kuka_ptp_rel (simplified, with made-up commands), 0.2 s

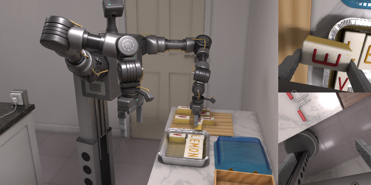R joints -21 128 20 114 -69 29 133, 412 -480 420, 0 0 -100, 0 -100 0, 110. L joints 90 34 -123 112 -59 -12 -8, 440 259 114, 0 0 -100, 13 -99 0, 79. Torso joints 913. Base. Camera 910 -1368 932, -43 83 -35, 89 45 -3

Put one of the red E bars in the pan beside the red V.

R: PTP_REL {A1 -0.02, A2 0.07, A3 0.07, A4 0.07, A5 0.01, A6 0.02, A7 0.13}
L: PTP_REL {A1 -0.32, A2 -2.74, A3 -0.23, A4 2.62, A5 -0.16, A6 -1.84, A7 -8.92}
L: GRIP(78.5)
